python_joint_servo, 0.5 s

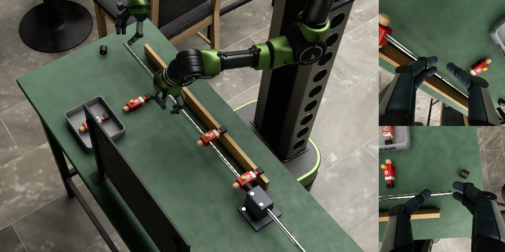R joints 27 -13 105 48 -91 50, 453 -279 121, 50 2 -87, 5 -100 0, 42, tips 0 -30 145, 12 29 147, -12 29 147. L joints -18 -2 98 22 -63 144, 482 57 112, 0 1 -100, 65 -76 -1, 17, tips 0 18 145, 12 -17 146, -12 -16 146. Torso joints 821. Base. Camera 997 987 1530, -31 -48 -82, -85 53 1
right.servo_j([0.470, -0.227, 1.837, 0.843, -1.583, 0.879])
right.gripper.move(0.042)
right.move_thumb(0.000, -0.030, 0.145)
right.move_index(0.012, 0.029, 0.147)
right.move_middle(-0.012, 0.029, 0.147)
left.servo_j([-0.306, -0.028, 1.704, 0.384, -1.093, 2.514])
left.gripper.move(0.017)
left.move_thumb(0.000, 0.018, 0.145)
left.move_index(0.012, -0.017, 0.146)
left.move_middle(-0.012, -0.016, 0.146)
torso.move(0.821)
base.move(0.000, 0.000, 0.000)

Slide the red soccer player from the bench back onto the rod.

right.servo_j([0.471, -0.228, 1.838, 0.843, -1.584, 0.878])
right.move_index(0.012, 0.030, 0.147)
left.servo_j([-0.510, 0.223, 1.339, 0.280, -0.911, 2.696])
left.move_thumb(0.000, 0.018, 0.146)
left.move_index(0.012, -0.016, 0.146)
left.move_middle(-0.012, -0.016, 0.147)
